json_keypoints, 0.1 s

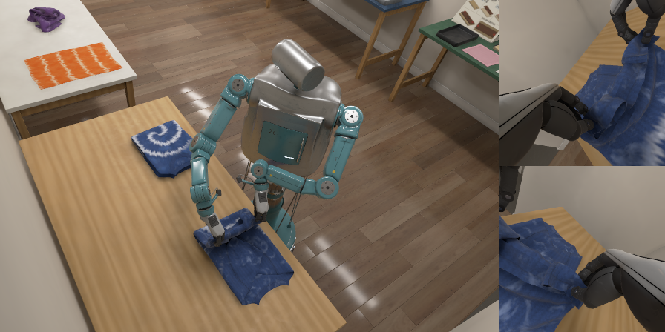R 564 -127 148, 0 0 -100, 61 79 0, 4, tips 18 41 122, 21 60 125, 5 60 125. L 396 2 148, 0 0 -100, -82 -58 0, 0, tips 20 -41 123, 25 -57 125, 5 -55 124. Base. Camera 1327 99 1504, -66 -12 -75, -31 94 12
{"right": {"points": [564.2, -126.3, 267.6, 556.4, -135.9, 147.6, 571.0, -117.1, 147.5], "thumb": [17.6, 40.8, 122.5], "index": [21.4, 59.6, 125.2], "middle": [4.8, 59.6, 124.9]}, "left": {"points": [395.7, 2.4, 267.7, 387.6, -3.8, 147.7, 403.9, 7.8, 147.7], "thumb": [20.0, -41.4, 122.9], "index": [25.0, -57.5, 125.4], "middle": [4.8, -55.1, 123.8]}, "base": [0.0, 0.0, 0.000]}

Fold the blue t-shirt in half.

{"right": {"points": [563.6, -127.5, 267.6, 557.0, -135.4, 147.6, 569.3, -119.6, 147.5], "thumb": [18.9, 68.2, 108.5], "index": [19.4, 38.6, 115.5], "middle": [4.9, 48.5, 119.7]}, "left": {"points": [395.4, 1.5, 267.6, 387.3, -4.5, 147.6, 403.7, 7.1, 147.6], "thumb": [19.4, -70.0, 107.4], "index": [19.6, -36.4, 115.5], "middle": [4.7, -47.1, 119.7]}, "base": [32.6, 40.7, 0.000]}
